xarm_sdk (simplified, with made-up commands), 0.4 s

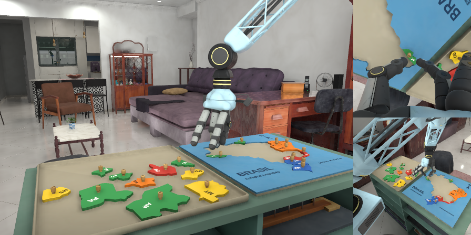R 679 -168 72, -1 5 -100, -27 96 5, 21, tips 0 -24 176, 30 122 159, 0 21 178, -30 124 157. Base. Camera 102 550 326, 73 -66 -19, -67 -74 -1
arm.set_servo_cartesian([679.4, -168.4, 72.1, 177.0, 0.2, -164.5])
arm.set_gripper_position(118)
arm.move_thumb(0.0, -23.6, 175.7)
arm.move_index(30.3, 122.2, 159.3)
arm.move_middle(0.0, 20.9, 178.0)
arm.move_ring(-30.3, 124.0, 157.5)
base.move(0.0, 0.0, 0.0)

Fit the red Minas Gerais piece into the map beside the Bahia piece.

arm.set_servo_cartesian([685.5, -134.7, 75.8, 176.7, -0.2, -181.8])
arm.set_gripper_position(119)
arm.move_thumb(0.0, -23.5, 175.6)
arm.move_index(30.3, 125.2, 157.0)
arm.move_middle(0.0, 21.1, 177.9)
arm.move_ring(-30.3, 124.2, 157.3)
